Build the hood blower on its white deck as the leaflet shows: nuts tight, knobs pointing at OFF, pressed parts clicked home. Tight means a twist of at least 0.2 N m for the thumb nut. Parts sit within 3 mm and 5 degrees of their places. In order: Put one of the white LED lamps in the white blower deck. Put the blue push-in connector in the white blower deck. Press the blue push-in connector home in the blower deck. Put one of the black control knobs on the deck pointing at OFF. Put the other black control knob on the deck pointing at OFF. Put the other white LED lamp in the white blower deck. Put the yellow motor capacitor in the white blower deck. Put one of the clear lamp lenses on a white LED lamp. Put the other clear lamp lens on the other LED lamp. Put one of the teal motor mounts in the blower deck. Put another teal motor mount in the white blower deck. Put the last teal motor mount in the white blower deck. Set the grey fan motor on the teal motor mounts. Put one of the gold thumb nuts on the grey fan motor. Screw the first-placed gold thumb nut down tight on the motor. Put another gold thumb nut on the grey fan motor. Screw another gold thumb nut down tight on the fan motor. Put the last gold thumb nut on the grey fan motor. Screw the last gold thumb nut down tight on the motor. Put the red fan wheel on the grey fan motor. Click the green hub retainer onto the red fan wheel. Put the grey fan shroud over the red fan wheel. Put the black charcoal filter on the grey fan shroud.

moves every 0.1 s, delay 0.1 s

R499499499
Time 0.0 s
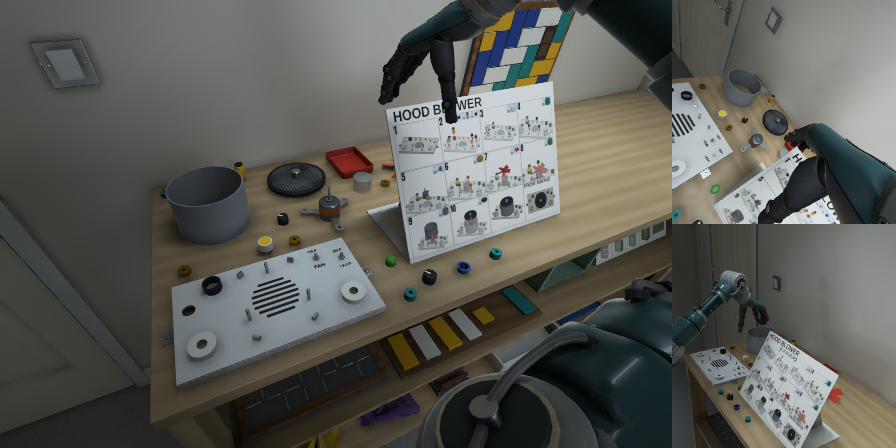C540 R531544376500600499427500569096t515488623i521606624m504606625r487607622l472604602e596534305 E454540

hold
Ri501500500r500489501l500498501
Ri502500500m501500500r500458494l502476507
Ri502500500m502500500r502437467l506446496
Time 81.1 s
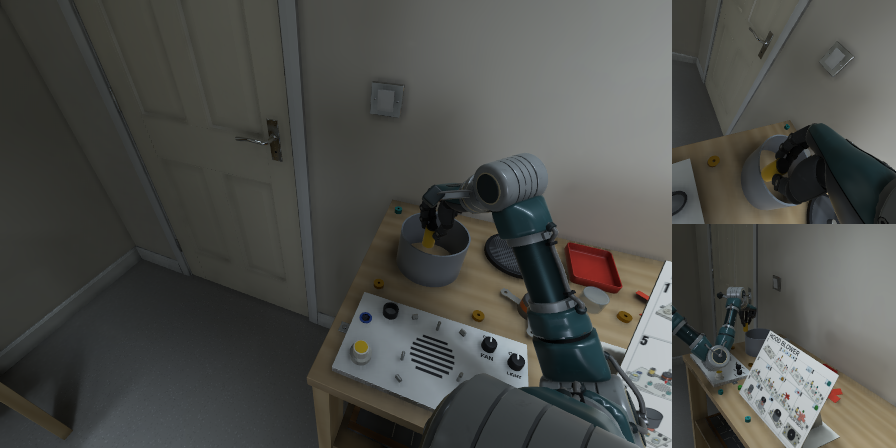C540 R548609374496600506475493597017t515532624i524565625m506563625r490543556l478542551e582614290 E454540

R471528466499493501500
R474528470499494501500
R479526475500495501500
R483522480500496501500
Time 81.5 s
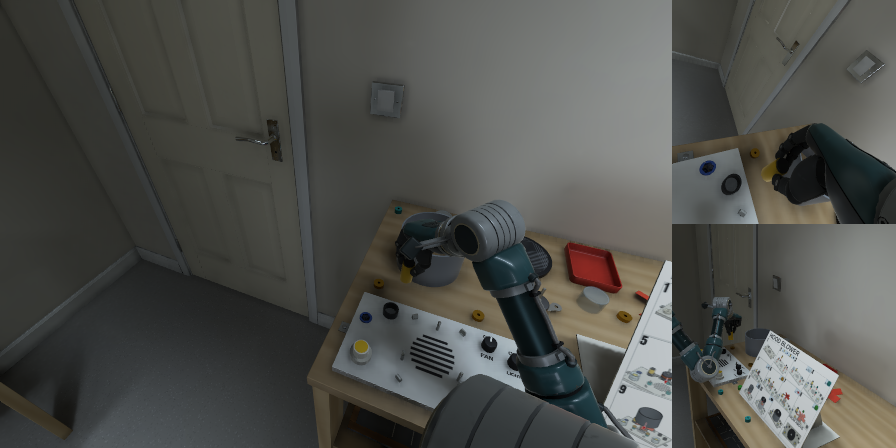C540 R535620360495600506466493594017t515532624i524565625m506563625r490543556l478542551e578622276 E454540

R487517486
R491512490500498500500
R495506495
hold
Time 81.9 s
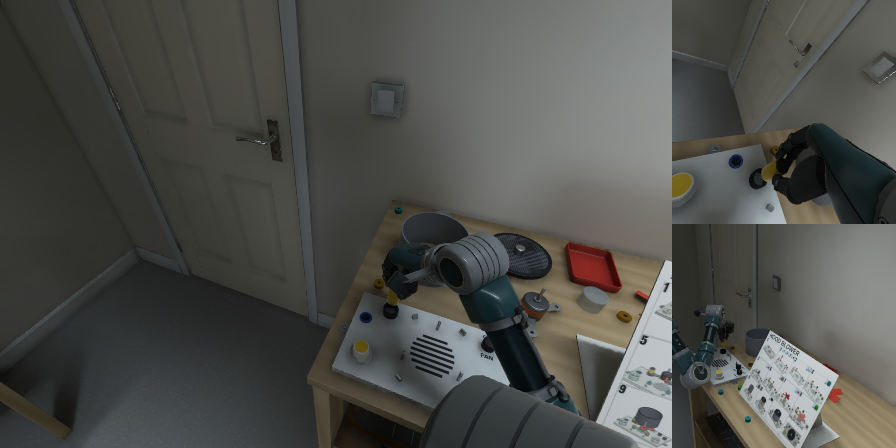C540 R530628353494600506462492592017t515532624i524565625m506563625r490543556l478542551e576625268 E454540

hold
R500499499
hold
R499502499
R499504499501500499500
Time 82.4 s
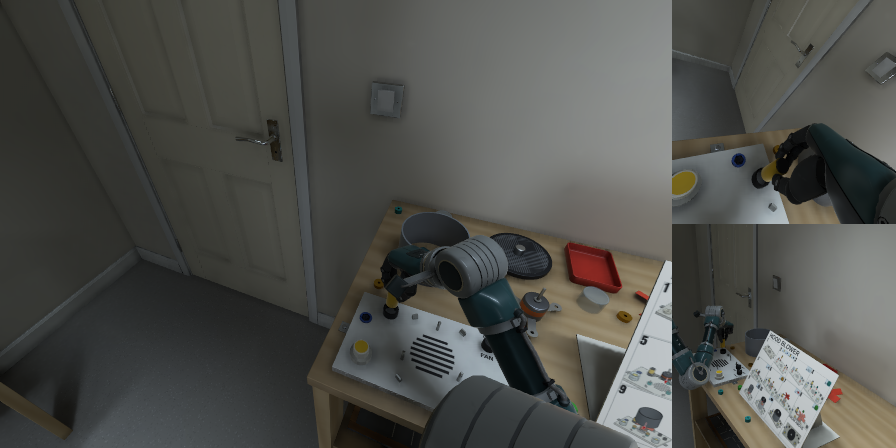C540 R530628353494600506462492592017t515532624i524565625m506563625r490543556l478542551e576626267 E454540

R499505499
R499505499501500498500
R500505499t502512497i498490497
R500505499
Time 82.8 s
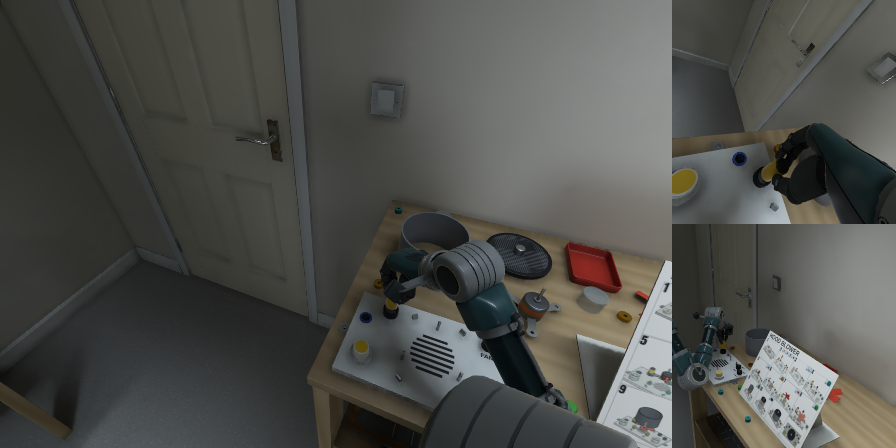C540 R530630353495600507461492592017t515532624i524565625m506563625r490543556l478542551e576626266 E454540

R499505499
R499505499
R499505499
R499505499
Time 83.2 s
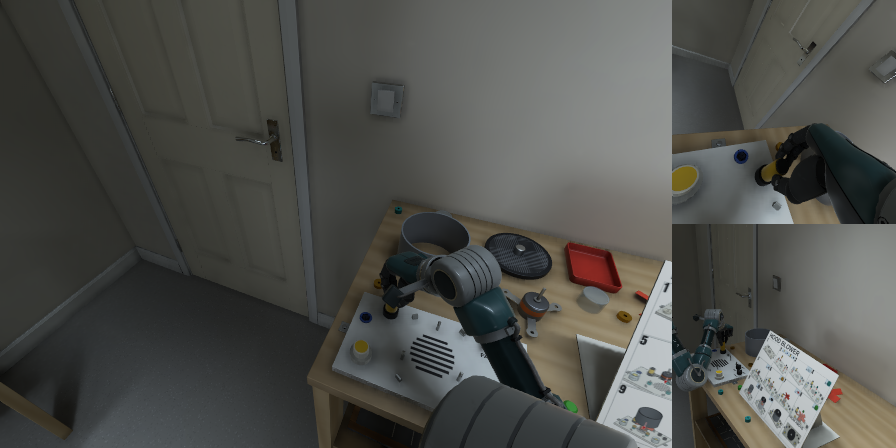C540 R530633353496600507461492592017t515531624i524565625m506562625r490543556l478542551e575626264 E454540

R499504500
R499504499
R499505499
R499505499
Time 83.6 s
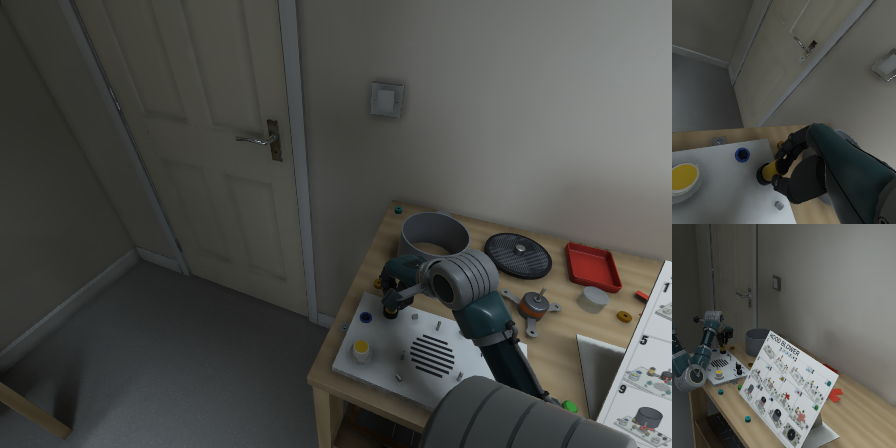C540 R530635353496600507461492592017t515531624i524565625m506562625r490543556l478542551e575627263 E454540

R499505499
R500504499
R500503499
hold
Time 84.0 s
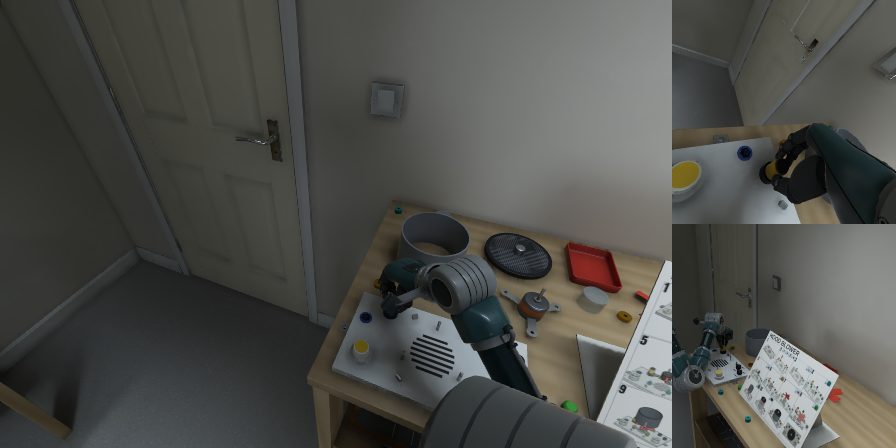C540 R530637353496600507461492592017t515531624i524565625m506562625r490543556l478542551e574627261 E454540

hold
R499500499t501507498i499495499m500498499
R499499498t500499500i500499500m500499500
Ri500501500m500501500
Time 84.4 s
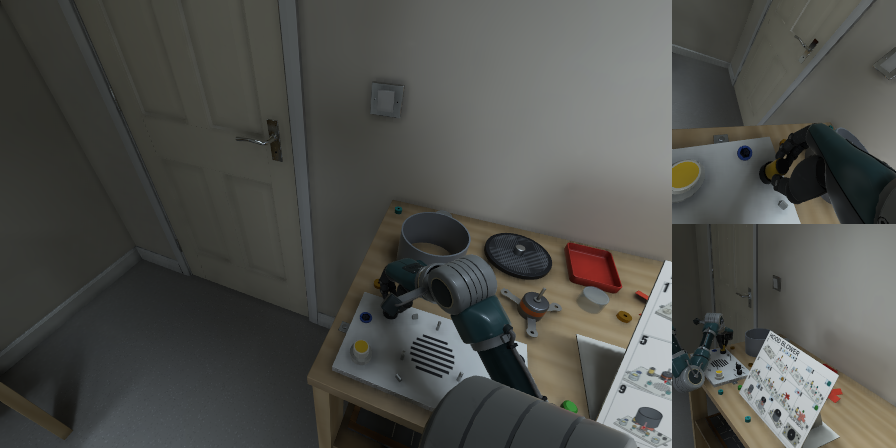C540 R530637353496600507461492592017t515531624i524565625m506562625r490543556l478542551e574627261 E454540

Rt500498500i500502500m500502500
Rt500498500i500502500m500503500
Rt500497500i500502500m500503500
Rt500495500i500504500m500505500r500500503l500499501
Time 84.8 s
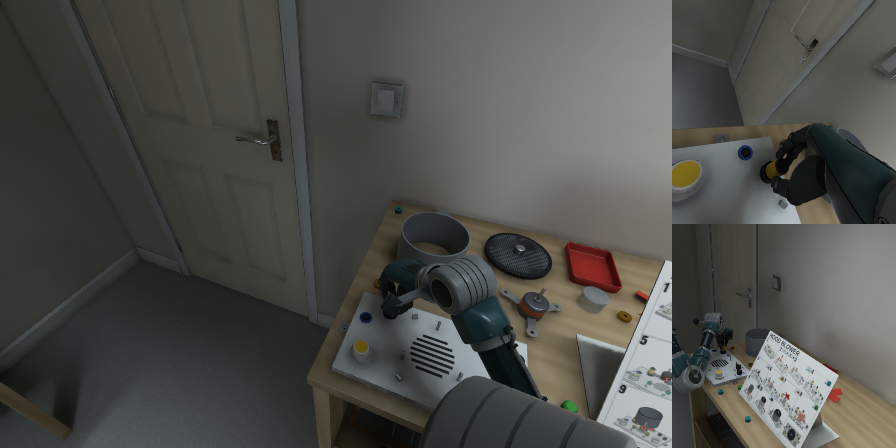C540 R530637352496600507461492592023t515528624i524568625m506565625r490543556l478542551e574627261 E454540

Rr500499504l501498505
R499500500i500502500r500498507l500499504
R499500501i500499500l500499503
R499500501r500501503l500500502
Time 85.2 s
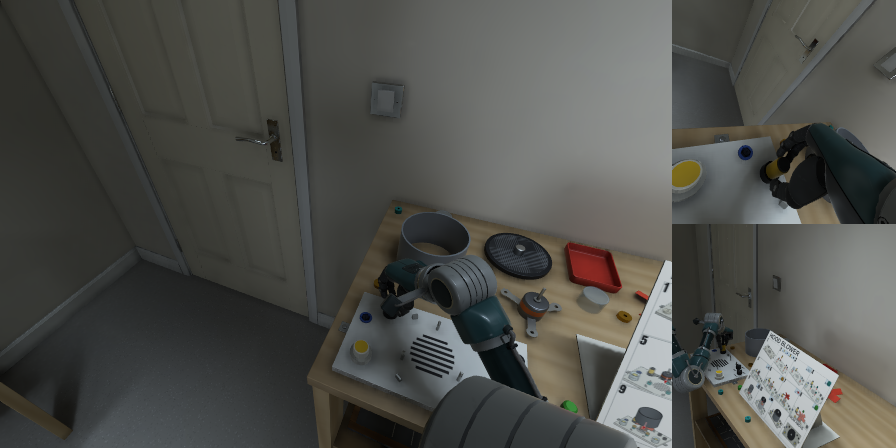C540 R530637353496600507461492592031t515524624i524571625m506569625r490541562l478540555e574627261 E454540

Rr500500502
Rr500500502l501500502
Rr500499503
R500492499r500500502l500500502
R499476499r500500501
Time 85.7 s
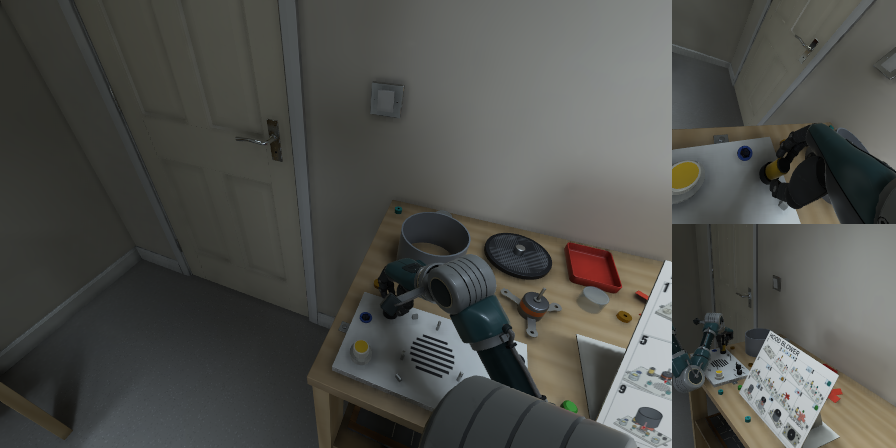C540 R529637353496600507461492592030t515524624i524570625m506569625r490541565l479540558e574627262 E454540

R499461501t500495500i500505500m501505500
R500452502500500499500t500489500i500511500m501511500
R506455510500500498500t500487500i500513500m500513500l501499501
R516468526500500498500
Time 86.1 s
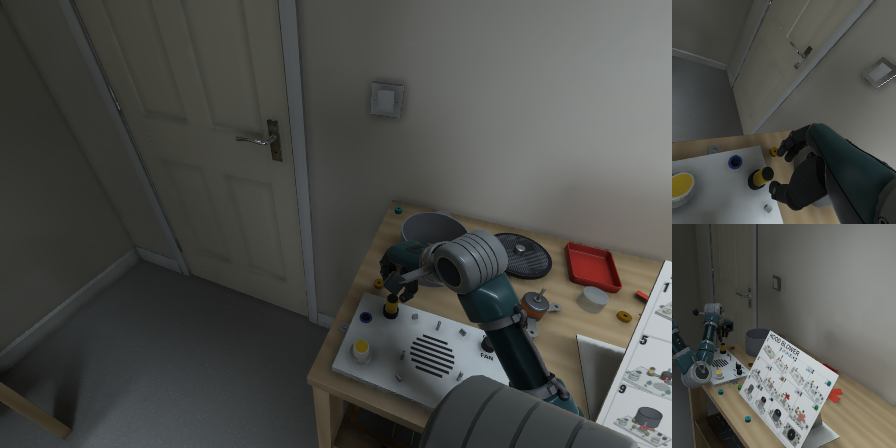C540 R530623354496600507461492592040t515520624i524574626m507574625r490541566l478540559e577624272 E454540

R525483539500500498500
R528492545500500498500
R528496545500500497500
R528498545
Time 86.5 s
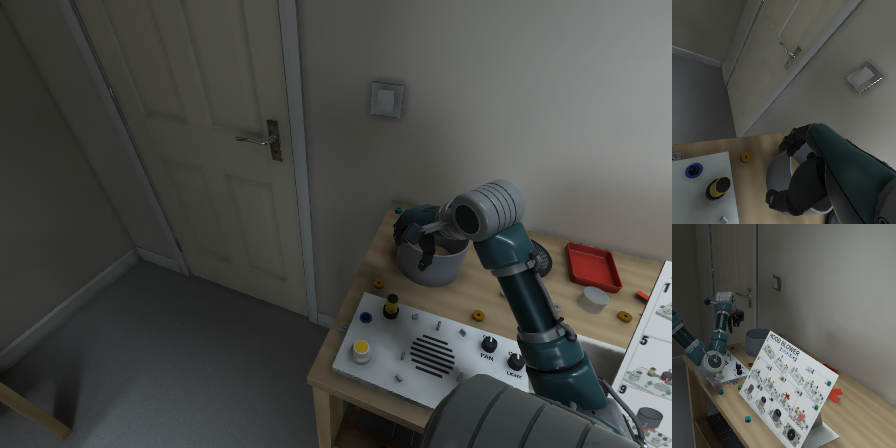C540 R539614368499600507461493592058t515510624i524583625m506583625r490541566l479539560e581617286 E454540

R529500545501500497500
R529500545
R528500545501500497500
R528500545501501497500
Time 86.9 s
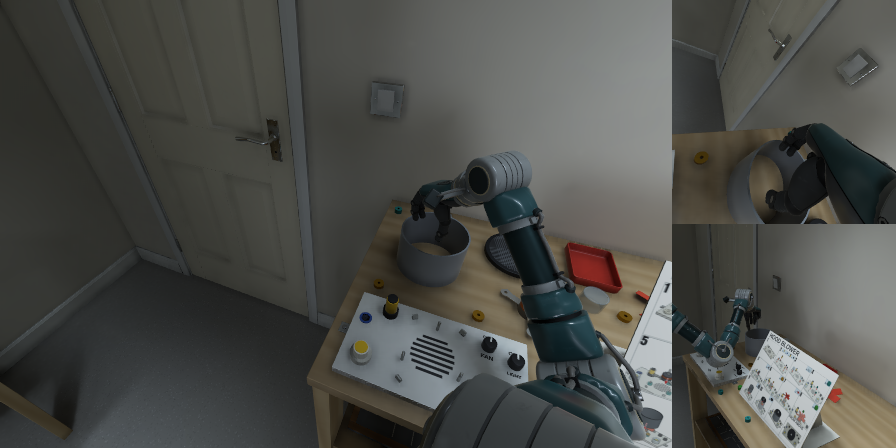C540 R551614388503600507461495592058t515510624i524583625m506583625r490541566l479539560e582609297 E454540

R529500545501501497500
R528500545501500497500
R528502546501500497500
R527506545501500497500
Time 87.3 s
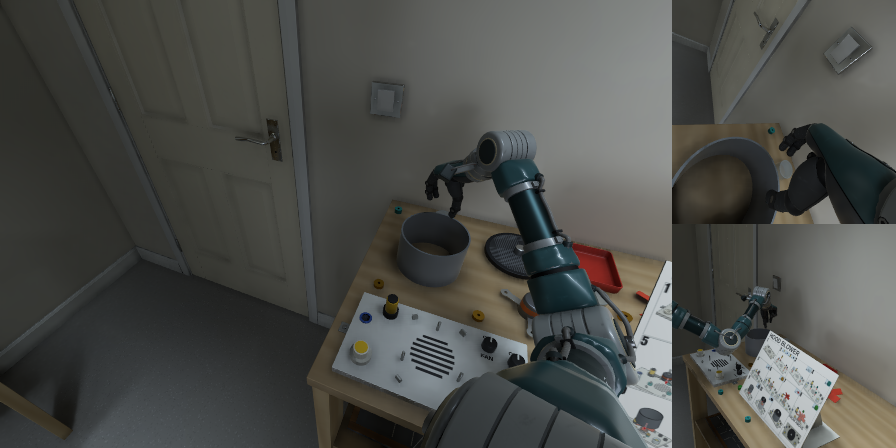C540 R564614408506600507461496592058t515510624i524583625m506583625r490541566l479539560e582599309 E454540

R526513541
R522522535502500498500
R517530525502500498500
R510532513501500498500
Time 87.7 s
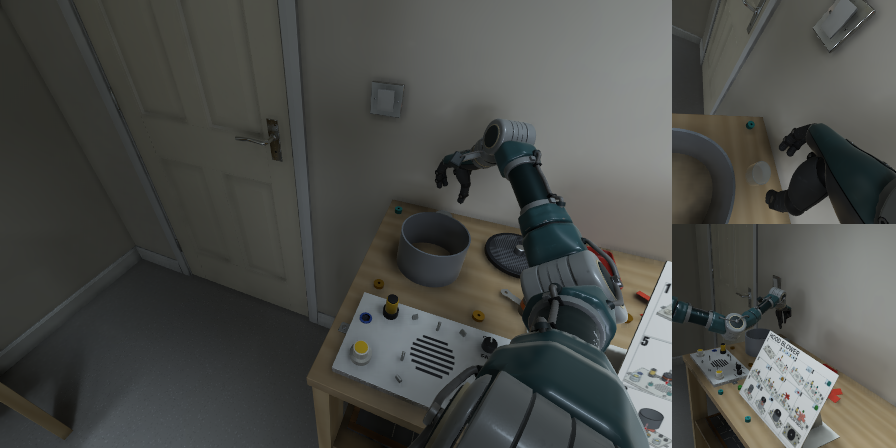C540 R575619426509599507461497592058t515510624i524583625m506583625r490541566l479539560e578586320 E454540

R503529504501501498500
R500523499
R499515497501500499500
R499507497
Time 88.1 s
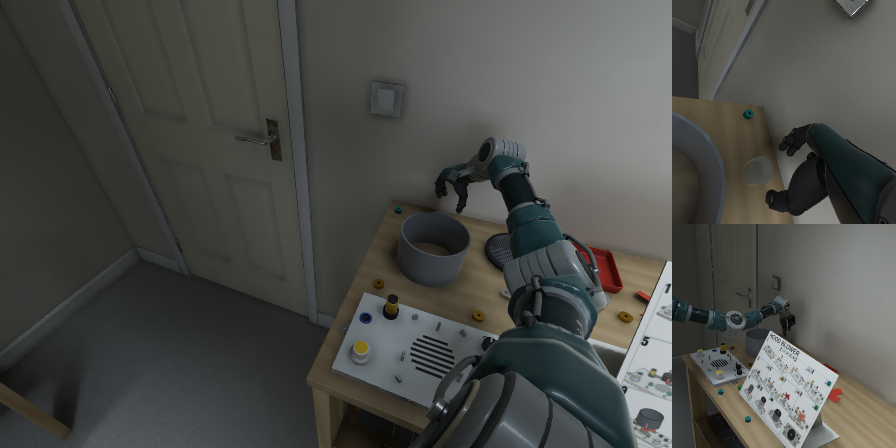C540 R578631430511599507462497592058t515510624i524583625m506583625r490541566l479539560e575587323 E454540

hold
hold
hold
hold
R500498496
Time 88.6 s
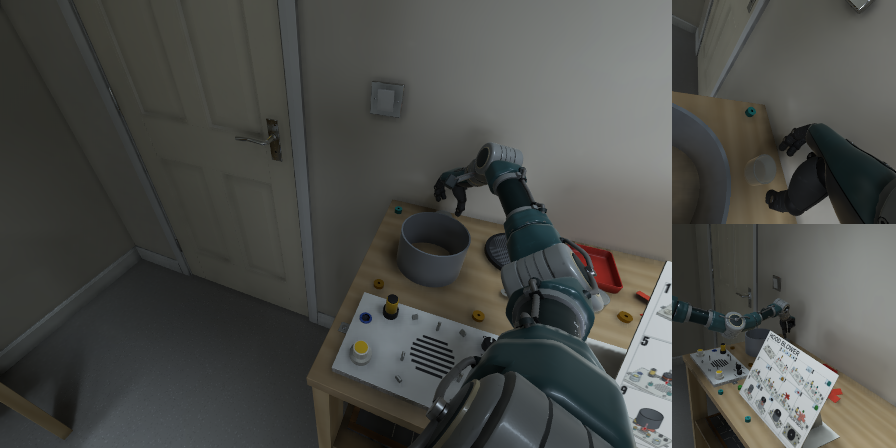C540 R577633430511599508461497592058t515510624i524583625m506583625r490541566l479539560e574588323 E454540

R500498495
R500498495
hold
hold
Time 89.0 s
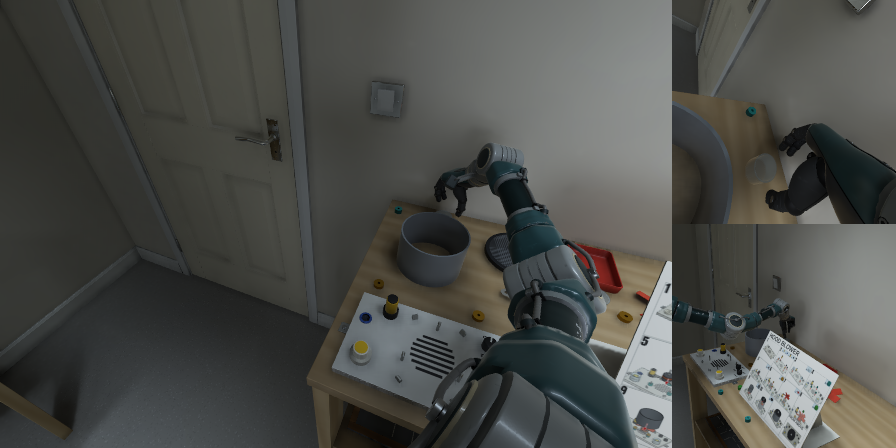C540 R578633429511599508461497592058t515510624i524583625m506583625r490541566l479539560e575588322 E454540

R497510501
R496521504
R496525503
R498521500
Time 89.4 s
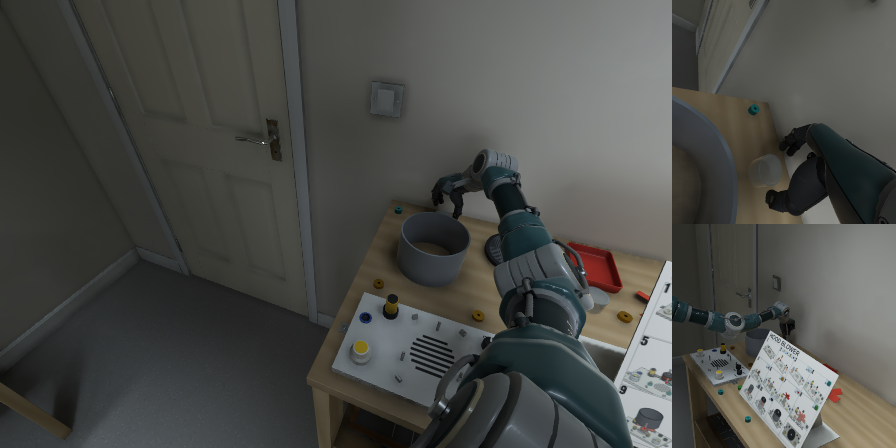C540 R577639431511599508461497592058t515510624i524583625m506583625r490541566l479539560e572589324 E454540

R500516497
R500510497
R499505497
R499501497
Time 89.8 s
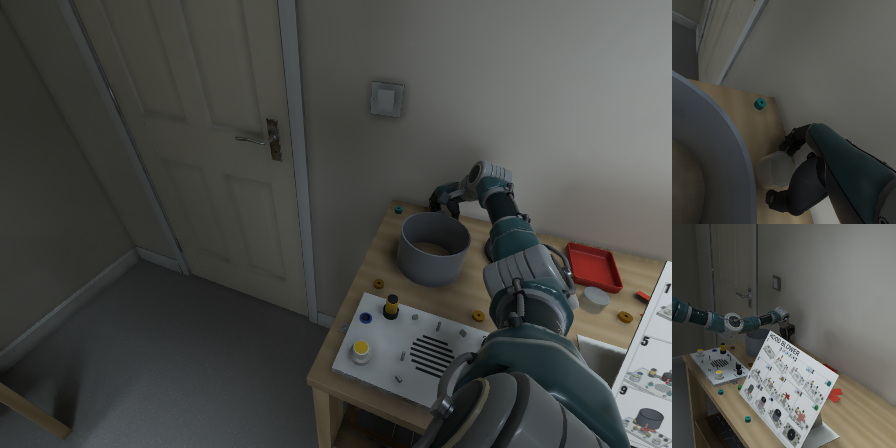C540 R576645431511599508461497592058t515510624i524583625m506583625r490541566l479539560e569591325 E454540

hold
Rt500504500i500497500m500498500
Rt500510500i500492500m500492500
Rt500513500i500488500m500488500
Rt500506500i500493500m500492500
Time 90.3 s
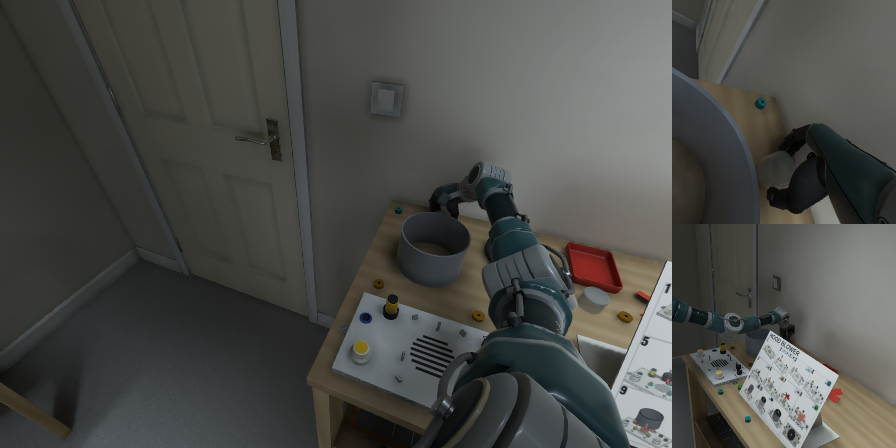C540 R576646431512599508461497592047t515516625i524578626m506579625r490541566l479539560e569591325 E454540

Rt501504499i499498499m500501499r500500499l500500499
Rt502513498i498495499m500499499r500500497l500500498
Rt502521495i498492498m500495498l501500497
Rt502518496i499490498r500500497
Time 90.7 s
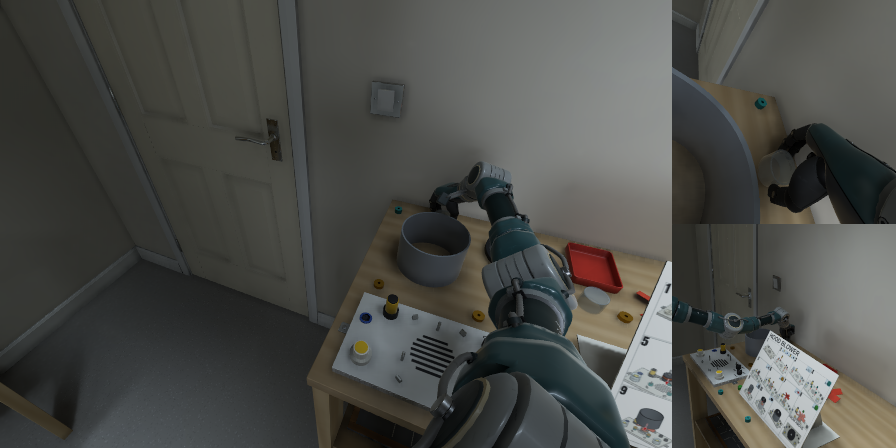C540 R576646431512599508461497592044t515518624i524578625m506576625r490541564l479539558e569591325 E454540

Rt501519496i499487498m500491498r500500497l501501497
Ri499486498r500500497
Rr500500497l500500498
Rr500500497l500500498
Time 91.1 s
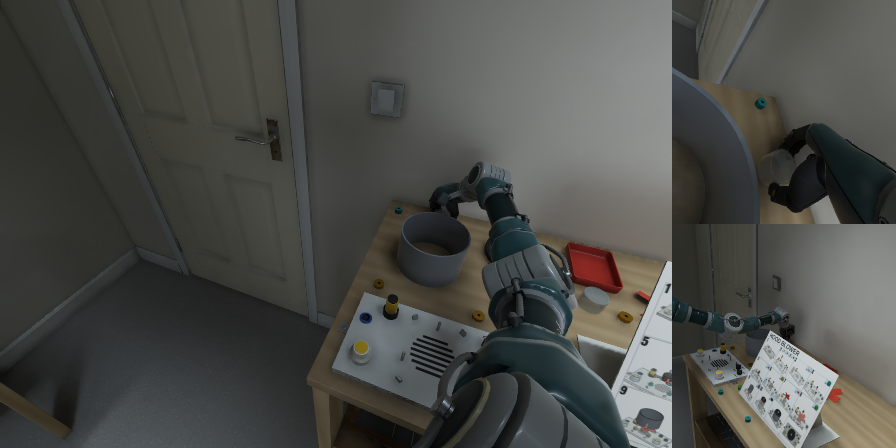C540 R576646431512599508461497592042t515519624i524578625m506575625r490541561l479540555e569591325 E454540

hold
R500496497r500501497l500501498
R500482497500499500500
R499465497500498500500
R500452496500497500500r499501499l500501499
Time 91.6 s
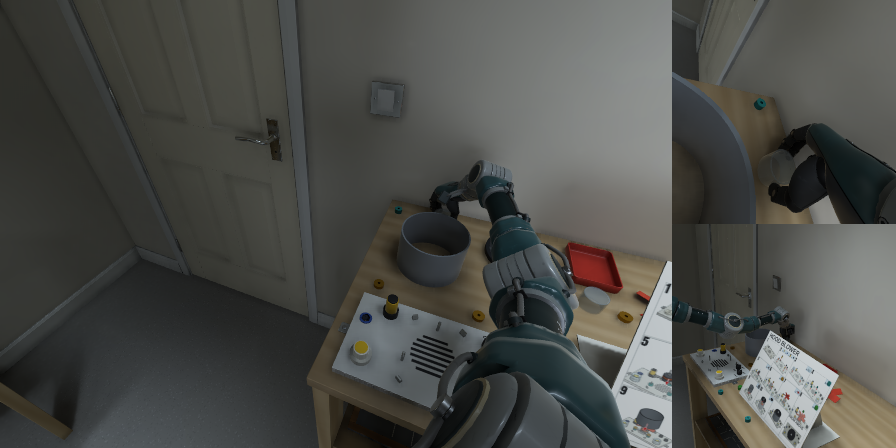C540 R576643432511599508461497592042t515519624i524577625m506575625r490541557l479540552e569590325 E454540

R499447494500495500500
R495448486501494500500
R490455476501494501500r500501499l500501499
R484468463500494501500
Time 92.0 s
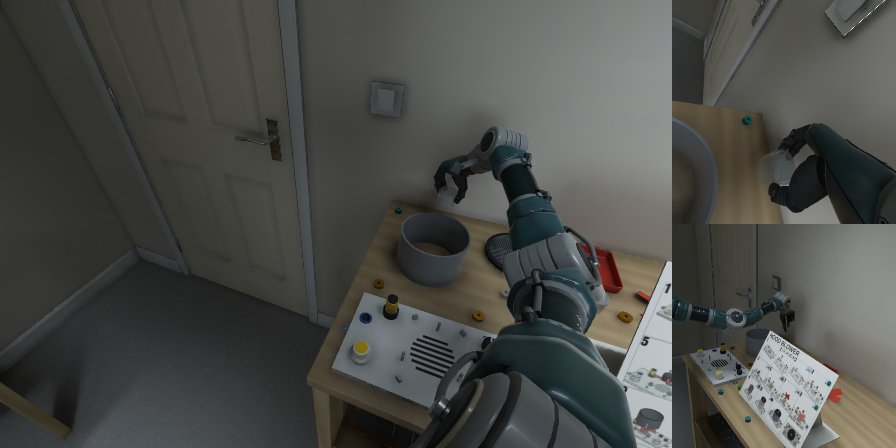C540 R576622430511599509455497589042t515519624i524577625m506575625r490542557l478541551e576584324 E454540

R480480454500493501500
R479491449500493500500
R479496448499493500500
R478500448499493500500e506527470
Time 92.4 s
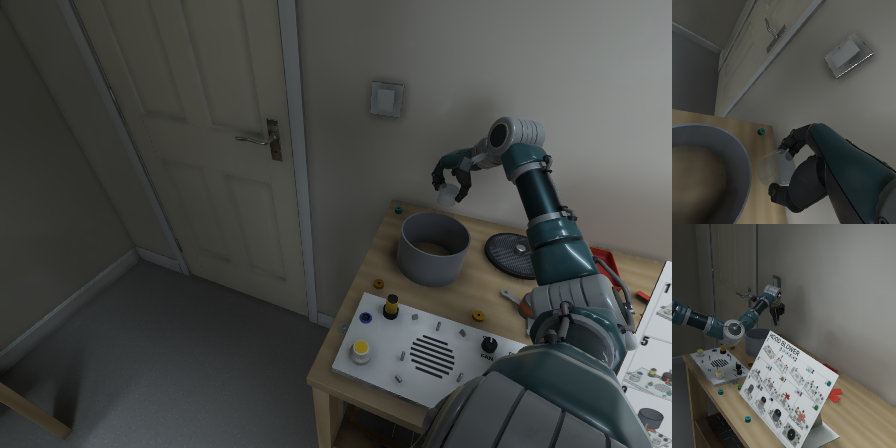C540 R568612413510599512446495584042t515519624i524577625m506575625r490543556l478542551e582594312 E454540

R478501448499493501500e505524469
R478502448499494501500
R477501449499493501500
R477503449499493501500
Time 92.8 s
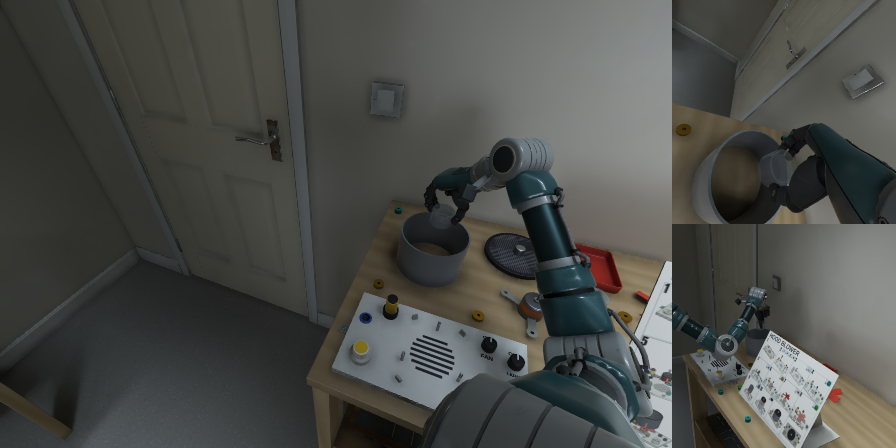C540 R559612392508599513439495579042t515519624i524577625m506575625r490543556l478542551e584605299 E454540

R477504449500494501500
R479509452500494501500
R480514457499494501500
R485520469499495501500
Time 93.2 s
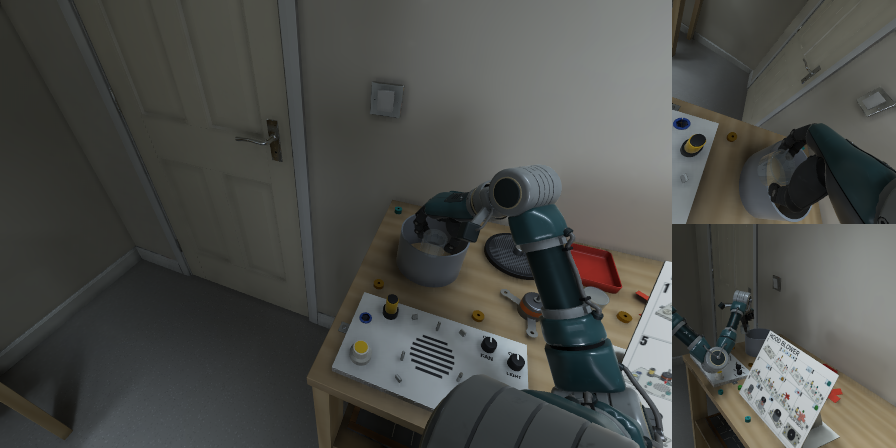C540 R550614371506599514432494573042t515519624i524577625m506575625r490543556l478542551e584614286 E454540

R490524481499497500500
R495522491499498500500
R498517497499498501500
R499510499
